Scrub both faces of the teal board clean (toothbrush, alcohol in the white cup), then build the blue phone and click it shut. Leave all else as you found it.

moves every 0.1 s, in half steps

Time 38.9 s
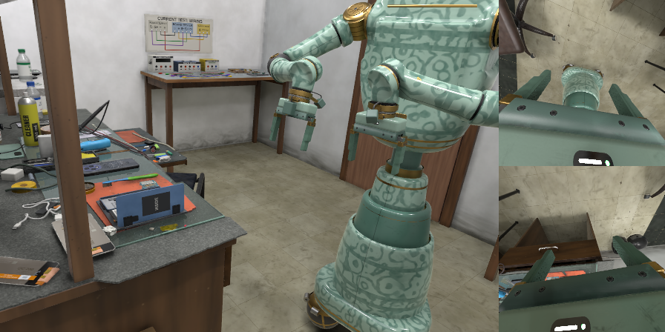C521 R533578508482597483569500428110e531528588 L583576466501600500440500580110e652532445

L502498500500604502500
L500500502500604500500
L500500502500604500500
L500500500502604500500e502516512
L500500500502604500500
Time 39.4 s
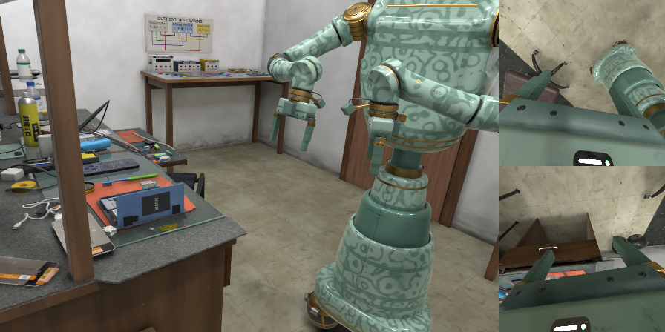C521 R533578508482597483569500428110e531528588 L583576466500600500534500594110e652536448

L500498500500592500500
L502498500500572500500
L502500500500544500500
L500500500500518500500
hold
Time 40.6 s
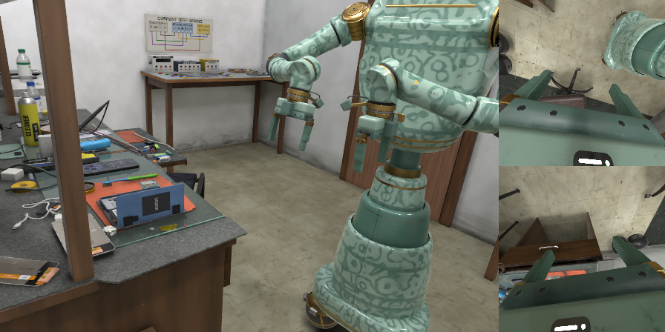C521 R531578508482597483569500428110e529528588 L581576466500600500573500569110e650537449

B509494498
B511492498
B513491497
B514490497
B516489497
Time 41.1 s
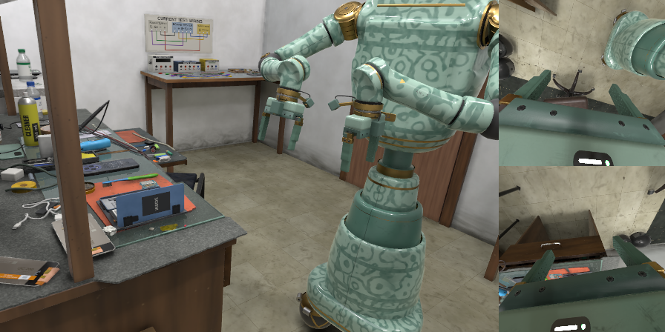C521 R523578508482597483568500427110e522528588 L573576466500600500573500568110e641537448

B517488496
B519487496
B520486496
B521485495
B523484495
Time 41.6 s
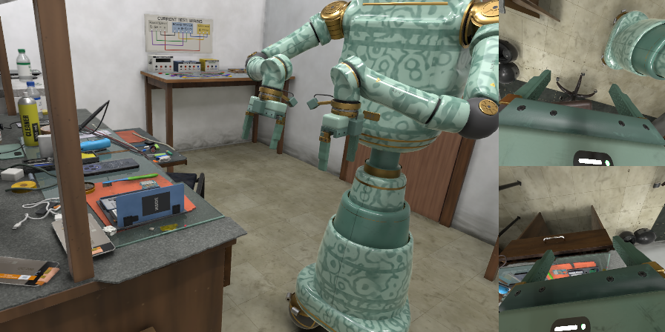C521 R510578508482597484567500426110e509528589 L559576465500600500574500567110e627537446

B524483495
B525483495
B526482495
B527481494
B527481494
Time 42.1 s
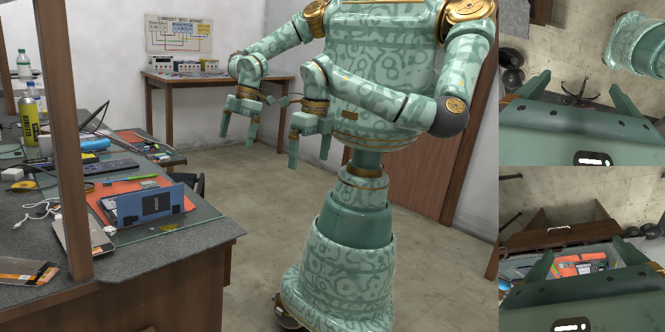C521 R492578509481597484566500425110e493528589 L540576464500600500576500565110e608537444

B528481494
B529480494
B529480494
B529480494
B529479494
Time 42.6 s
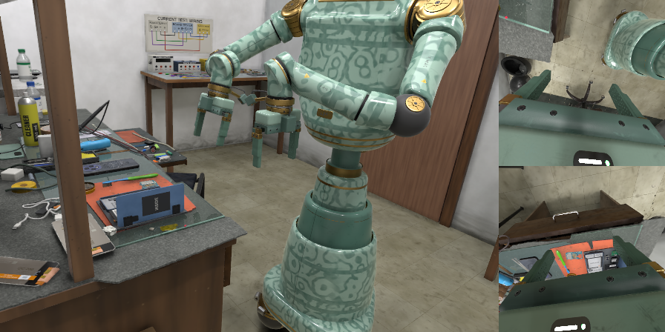C521 R472578510481597484564500423110e475528590 L519576464500600500577500564110e586537442

B529479494
B529479493
B530480493
B529480494
B528480494
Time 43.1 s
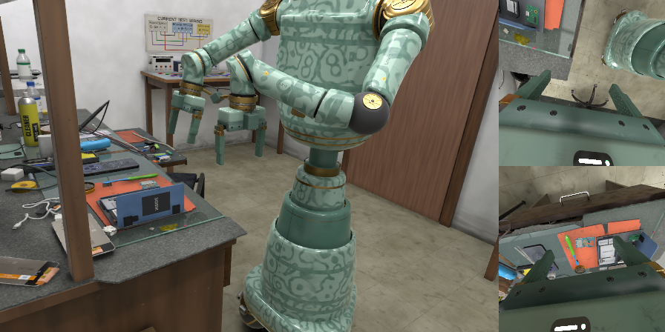C521 R451578511481597485562500421110e456528591 L497576464500600500579500562110e564537441

B528480494
B528481494
B527481495
B526482495
B525483495
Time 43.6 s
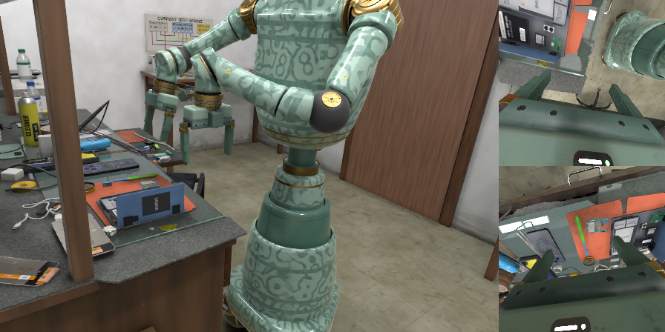C521 R432578513480597485560500420110e439528593 L477576465500600500580500560110e543537440

B524483494
B523484495
B521485495
B520486496
R502498500 B519487496
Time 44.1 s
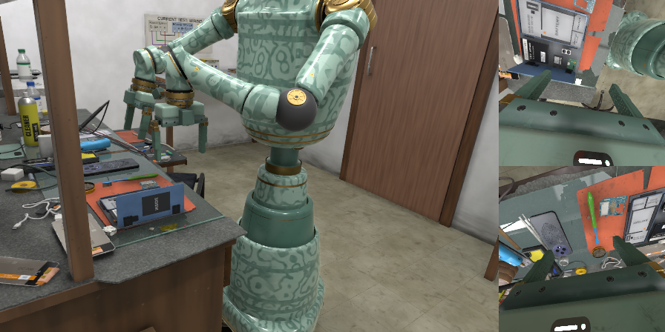C521 R417578515480597486559500419110e425528594 L461576466500600500581500558110e526537440

B518488496
B516489497
B514490497
B512491497
B511492498
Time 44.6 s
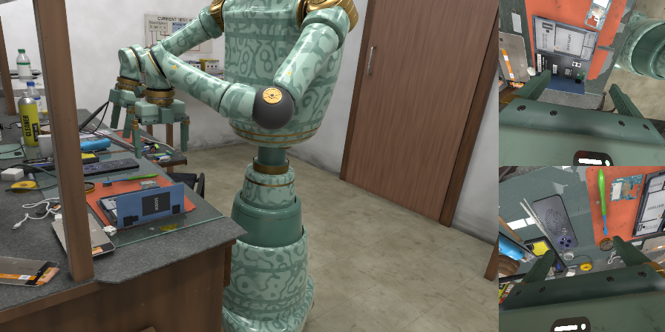C521 R406578516480597486558500418110e415528596 L449576467500600500582500557110e514537440

B510494498
B508495498
B505496499
B503497500
B502499500
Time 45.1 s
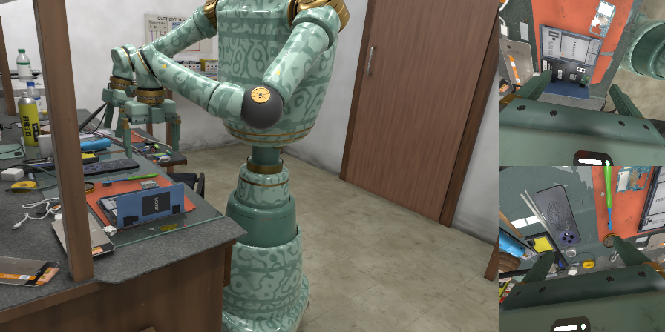C521 R401578517480597486557500418110e411528596 L444576468500600500582500557110e509537440

hold
hold
hold
hold
hold
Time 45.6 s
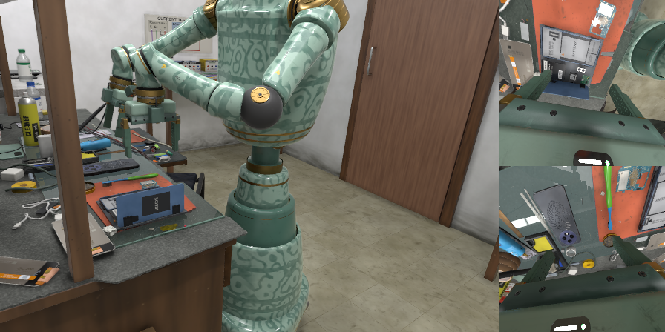C521 R401578517480597486557500418110e411528596 L444576467500600500582500557110e509537440

hold
R500504500 L500504500e498490486
R502520500e492512499 L500518500e491478462
R502536500e488524498 L500534498e487478450
R500540500e486532500 L500540498e486488454
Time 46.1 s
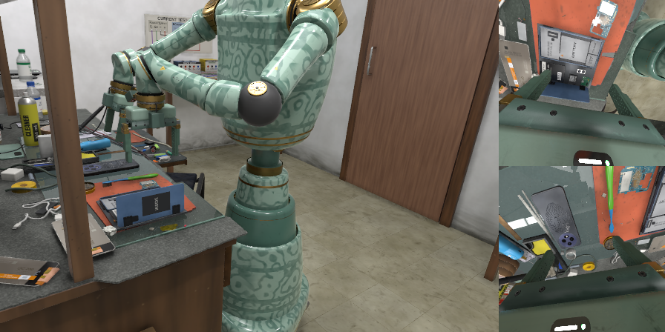C521 R401583516480597486557500418110e409531596 L444580467500600500582500557110e508534433

R500532500e488530500 L500534500e485490464
R500516502e490516499 L502518500e488482472
Re494502499 L502502500e492478483
R502498500
hold
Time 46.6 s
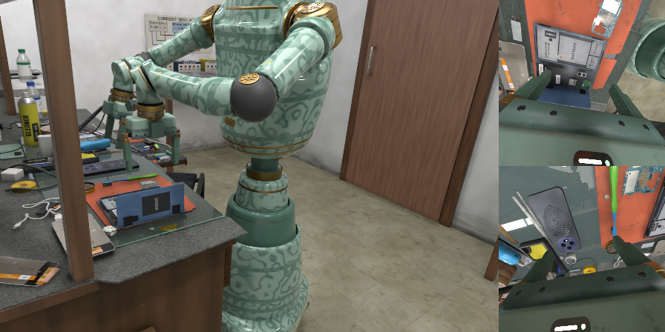C521 R401587517480597486557500418110e407535596 L444585467500600500582500557110e505530427

hold
hold
R511508493495500505490
R522518487490498513470
R535528480487498518500
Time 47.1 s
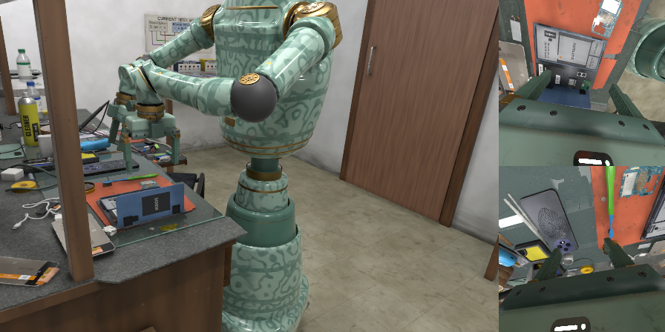C521 R404590515474595481558500418080e409537596 L444585467500600500582500557110e505530427

R544534476483498524480
R546538474480498526500
R548536472480498526481
R548536474480498526500
R546532476481498524491
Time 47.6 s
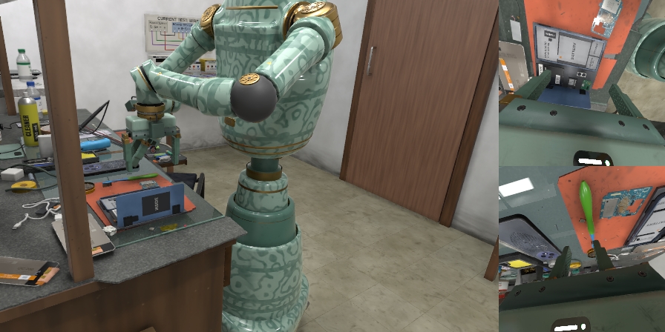C521 R417601507453581466559500420032e418550594 L444585467500600500582500557110e505530427

R535524480483498520500
R524516485488498515500
R513510494 L500498500
R506504499
hold
hold
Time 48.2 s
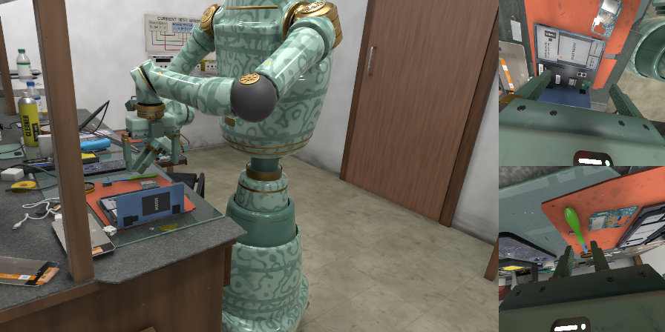C521 R421604504447575460560500420032e424555593 L444585467500600500582500557110e505530427

hold
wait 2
R493514495e495494493
R487526492e493494489
R487528492500498502500
R493522495
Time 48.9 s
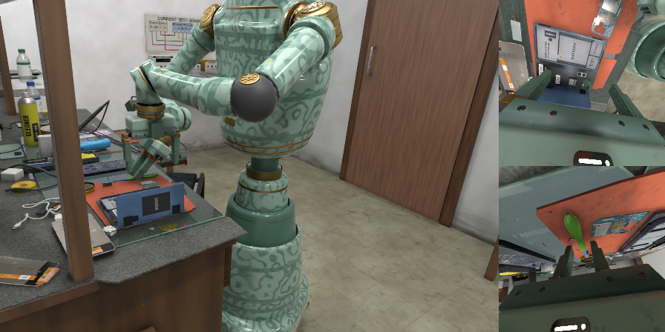C521 R419609503447574459561500421032e423555591 L444585467500600500582500557110e505530427

R496510497500500500500
R500502498
hold
hold
R500500502500500500468
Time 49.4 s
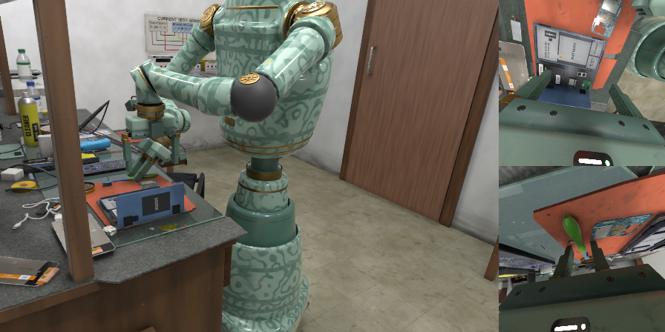C521 R419610503447574460561500421027e423555591 L444585467500600500582500557110e505530427

hold
hold
R502500500
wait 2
R498476502
R489452505502500498500
R472448510507500491500e471472508
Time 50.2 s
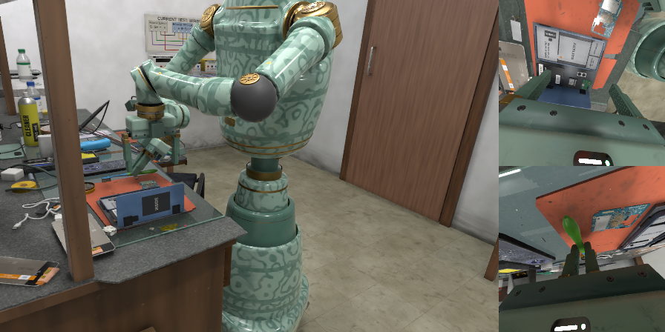C521 R418605503447575460561500421012e422554592 L444585467500600500582500557110e505530427

R457456516515500482500e460458509
R445466519519502476500e457454506
R441476520522502473500e459452503 L499502504
R441480522522502471500e462452501 L493508521
R441478522522502471500 L484516540500502500500
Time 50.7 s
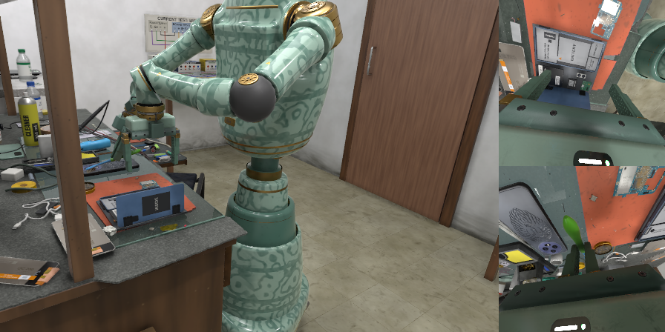C521 R403596508466590475560500420012e411541593 L443586469500600500583500556110e504531428

R438478524522500471500 L478528562500504500500
R438476524522500471500 L470534577500506500500
R440476524522502471500 L467536582500506500500
R442476523522502471500 L468538585500506502493
R443474521522502471500 L469538583500506502500
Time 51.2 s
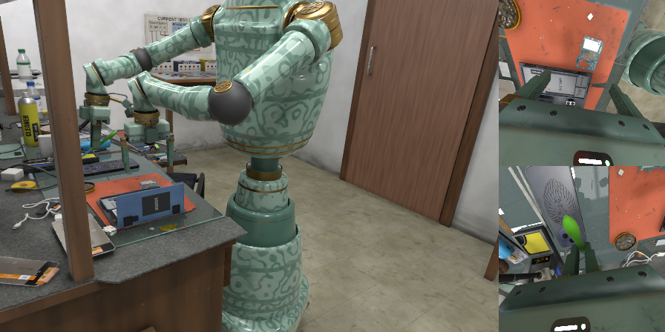C521 R386590515493600494559500419012e404531589 L436595490501600500585499552110e492537443

R445474521522500473500 L472538575500506502460
R455478518517500478500 L481538548500504502460
R470484512512502485500 L493534521500502502486
R487492504507500493500 L499520506
hold
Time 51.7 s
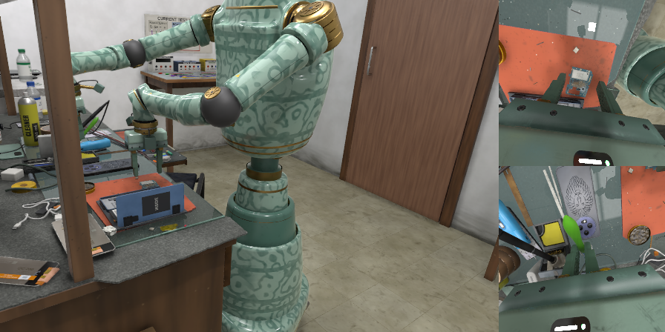C521 R376585519511599508559500419012e402524579 L432604501500600499587500550059e487542455

R500498502
hold
hold
R502500498
hold
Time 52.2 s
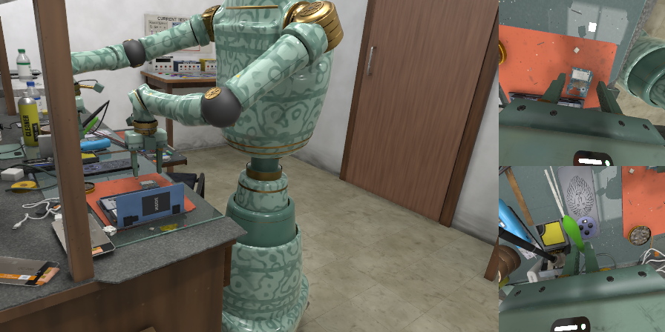C521 R376585519511599508559500419012e402524579 L431604501500600500587500550059e488542455

hold
hold
R502518502500502500500 L502520502500502500500
R502538502 L502538502
R500544502 L500534502
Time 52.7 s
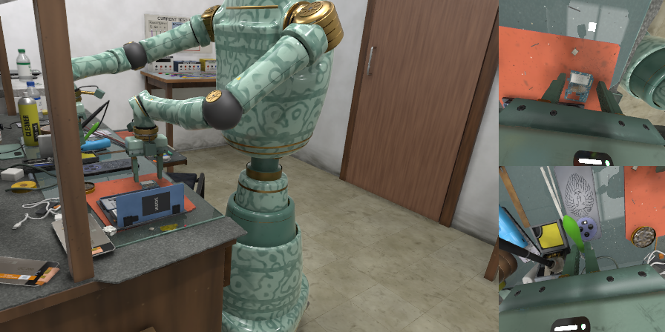C521 R376591519512599508558500419012e402526578 L432609501500600500587500549059e488543456

R500538502502500502500 L500522500
R502522500 L502512500
hold
L500502500500500500483
hold
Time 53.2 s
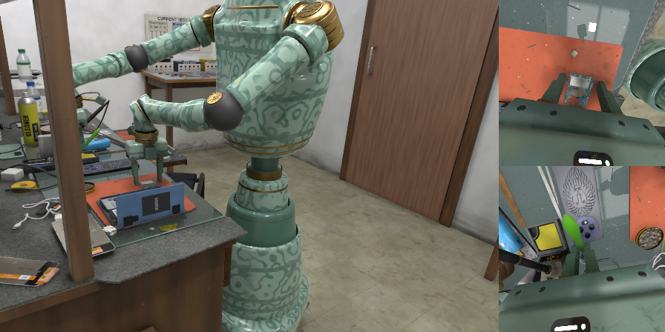C521 R376594519510599508558501419012e403529578 L432611501500600500587500549046e489544457

hold
hold
hold
L500502500500500500495
hold
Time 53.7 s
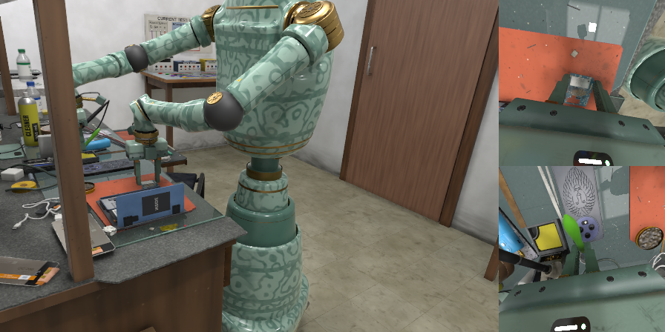C521 R376594519510599508558501419012e403529578 L432611501500600500587500549045e489544457

hold
L500494500
L500480500
L500470500
L500470500
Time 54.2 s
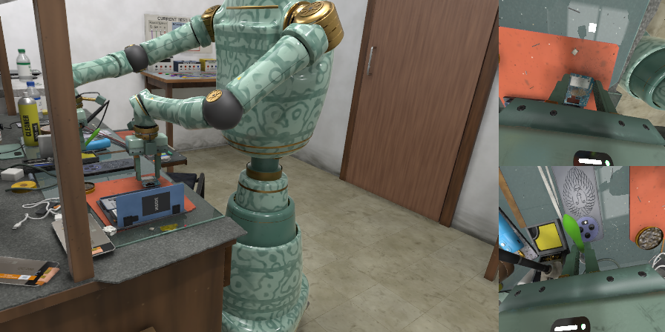C521 R376594519510599508558501419012e403529578 L432607501499600500587501549045e488543456

L500478500500488498500
L498488500500468498500
L500496500500444500500
L500500500500420500500
L500502500500408500500
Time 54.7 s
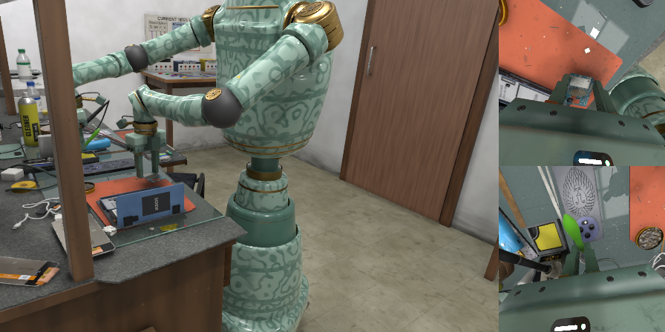C521 R376594519510599508558501419012e403529578 L432605501500600500553500585045e488542455

L500500500500406500500e505510505
L500498500498406502500
L500500500498406500500
L500500500500406500500
L500500500500406500500
